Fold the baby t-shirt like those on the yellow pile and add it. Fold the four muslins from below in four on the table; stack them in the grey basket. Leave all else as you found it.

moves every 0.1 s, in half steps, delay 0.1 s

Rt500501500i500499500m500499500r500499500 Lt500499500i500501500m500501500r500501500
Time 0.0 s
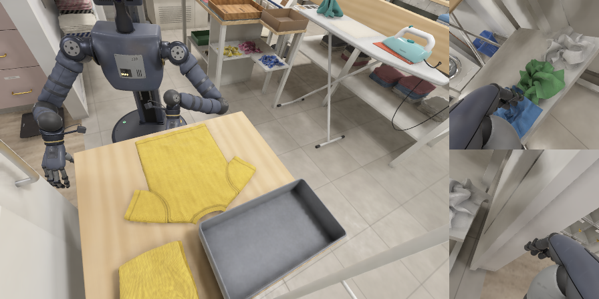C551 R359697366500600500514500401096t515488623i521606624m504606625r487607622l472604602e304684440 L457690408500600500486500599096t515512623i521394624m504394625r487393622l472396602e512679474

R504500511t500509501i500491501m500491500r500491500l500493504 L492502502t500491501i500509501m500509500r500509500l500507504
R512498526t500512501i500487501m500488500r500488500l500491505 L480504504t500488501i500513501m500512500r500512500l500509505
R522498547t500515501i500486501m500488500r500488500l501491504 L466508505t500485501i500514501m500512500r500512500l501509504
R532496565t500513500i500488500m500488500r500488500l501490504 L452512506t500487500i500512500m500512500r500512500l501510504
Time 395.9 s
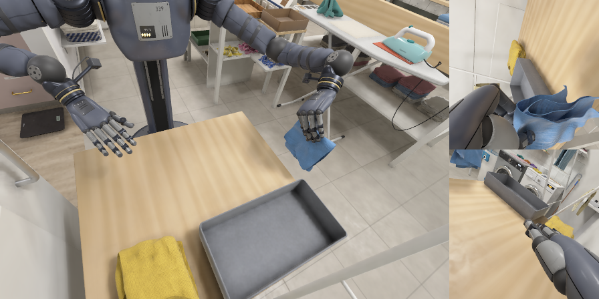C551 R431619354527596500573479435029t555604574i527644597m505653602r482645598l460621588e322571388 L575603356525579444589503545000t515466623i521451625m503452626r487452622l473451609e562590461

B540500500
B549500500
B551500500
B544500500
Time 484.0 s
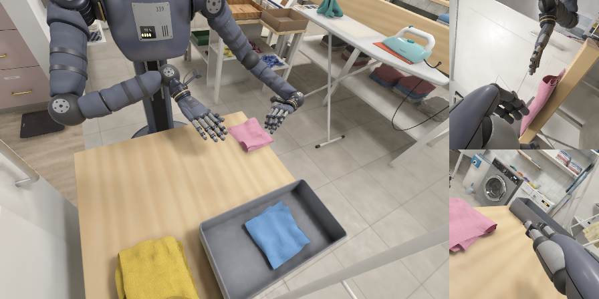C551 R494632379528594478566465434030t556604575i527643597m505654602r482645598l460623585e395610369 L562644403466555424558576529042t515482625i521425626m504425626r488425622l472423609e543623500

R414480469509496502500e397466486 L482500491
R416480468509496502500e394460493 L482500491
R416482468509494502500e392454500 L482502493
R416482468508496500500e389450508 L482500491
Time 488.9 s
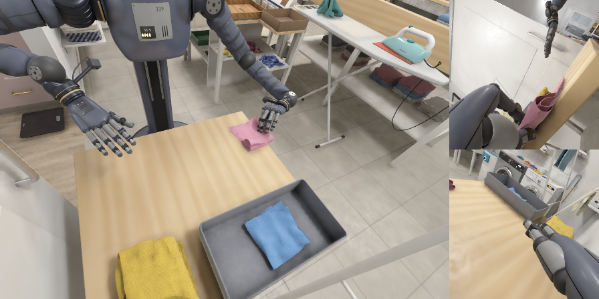C551 R431620354527596499573479435029t556604575i527643597m505654602r482645598l460623585e321570388 L551640397466556424559575529000t517463625i522449626m509449626r487452622l472451609e541625503

L490452492513500475500e537458523
L486448491513500473500e539454519
L482448490513500473500
L481450488513500473500
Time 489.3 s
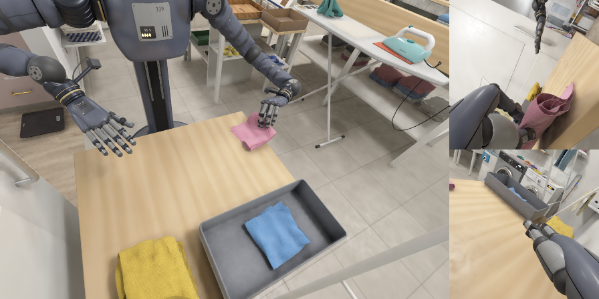C551 R431620354527596499573479435029t556604575i527643597m505654602r482645598l460623585e321570388 L550633396475566429569564535000t517463625i522449626m509449626r487452622l472451609e548617507

L483452485513500473500
L487450484513500473500
L495446485513500473500
L504442481511500473500
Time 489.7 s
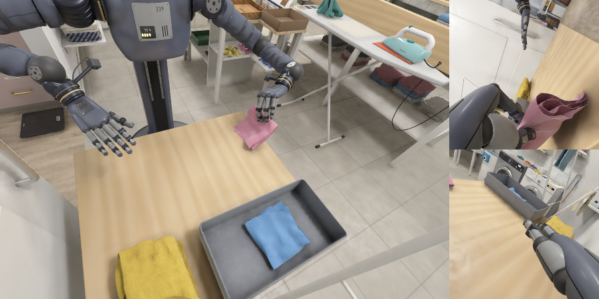C551 R431620354527596499573479435029t556604575i527643597m505654602r482645598l460623585e321570388 L547621393492577437581542541000t516463625i521449626m509449626r487452622l472451609e556606506

L512438471511500473500
L519442461511500475500m496513493
L522452457510498478500
L524470456507500482500
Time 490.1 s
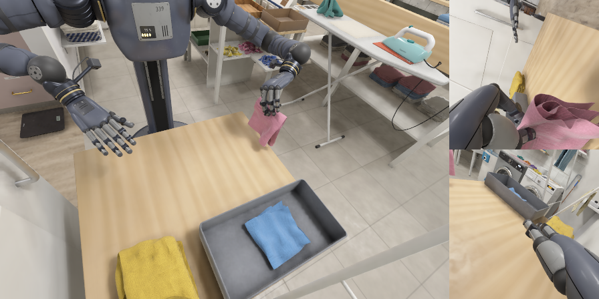C551 R431620354527596499573479435029t556604575i527643597m505654602r482645598l460623585e321570388 L550609388508582444587521544000t516463625i521449626m509449626r487452622l472451609e563598497

L526484456504500489500
L530494455503500493500
L533496454501500496500
L537496452501500496500
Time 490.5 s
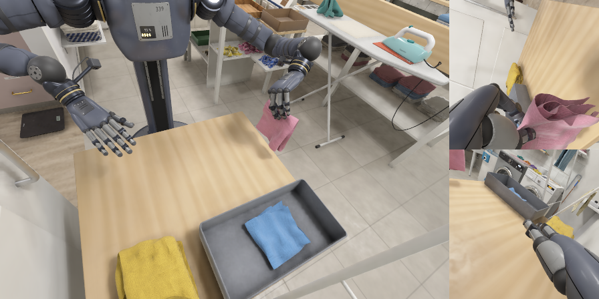C551 R431620354527596499573479435029t556604575i527643597m505654602r482645598l460623585e321570388 L556605378516584447589511544000t516463625i521449626m509448626r487452622l472451609e564596483

L541496451501500496500
L544496448501500494500
L546498448503500493500
L548498445
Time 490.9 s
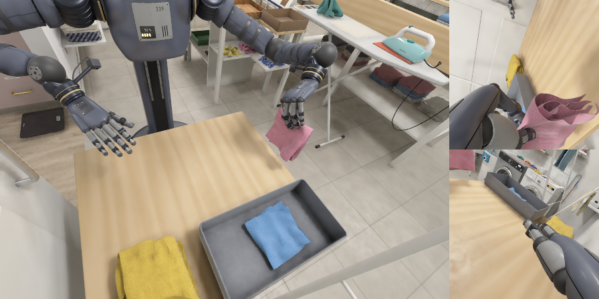C551 R431620354527596499573479435029t556604575i527643597m505654602r482645598l460623585e321570388 L565604367518584448589508544000t516463625i521449626m509448626r487452622l472451609e563595470

L550498445501500496500
L542498455501500496500
L528498470501498496500
L513498485
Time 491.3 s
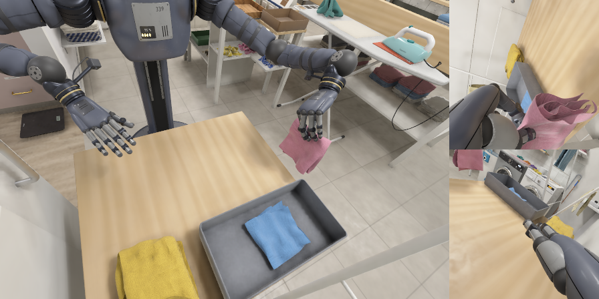C551 R431620354527596499573479435029t556604575i527643597m505654602r482645598l460623585e321570388 L575604356520584450590505544000t516463625i521449626m509448626r487452622l472451609e561590456

L505498495
hold
hold
hold
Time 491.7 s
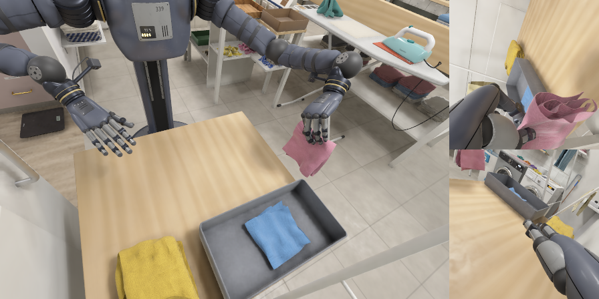C551 R431620354527596499573479435029t556604575i527643597m505654602r482645598l460623585e321570388 L577604354522584450589504545000t516463625i521449626m509448626r487452622l472451609e560588454

hold
hold
B503500500
B513500500
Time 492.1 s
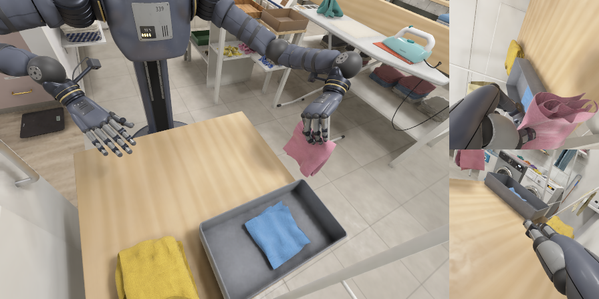C551 R431620354527596499573479435029t556604575i527643597m505654602r482645598l460623585e321570388 L577604354522584450589504545000t516463625i521449626m509448626r487452622l472451609e560588454

B529500500
B543500500
B550500500
B548500500
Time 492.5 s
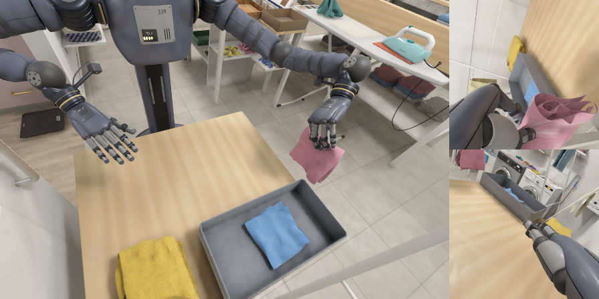C551 R435619345528596499573478435029t556604575i527643597m505654602r482645598l460623585e326570378 L581603345522584450589504545000t516463625i521449626m509448626r487452622l472451609e565588444

B539500500
B525500500
hold
hold
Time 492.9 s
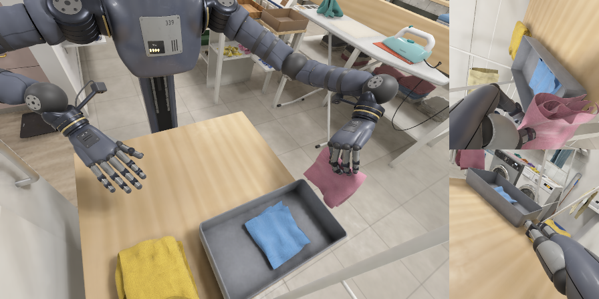C551 R443620329527596500573479435029t556604575i527643597m505654602r482645598l460623585e334570363 L589604329521584450589504545000t516463625i521449626m509448626r487452622l472451609e573588429

hold
hold
hold
hold
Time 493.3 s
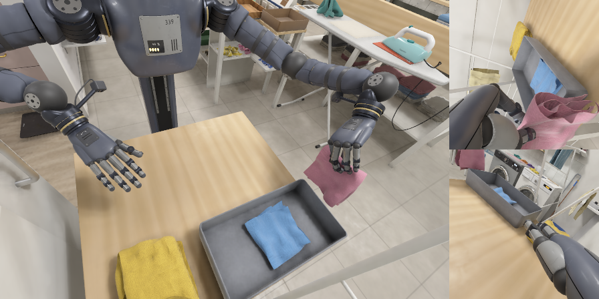C551 R443619330527596499573479435029t556604575i527643597m505654602r482645598l460623585e334570363 L589603330522584450589504545000t516463625i521449626m509448626r487452622l472451609e573588429

hold
hold
hold
hold
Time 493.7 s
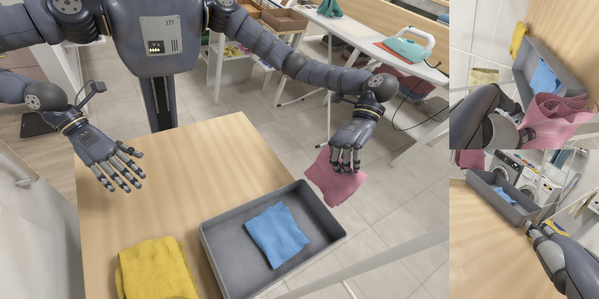C551 R443620329527596499573479435029t556604575i527643597m505654602r482645598l460623585e334570363 L589604330522584450589504545000t516463625i521449626m509448626r487452622l472451609e573588429

hold
hold
hold
hold
L509504494502500500500
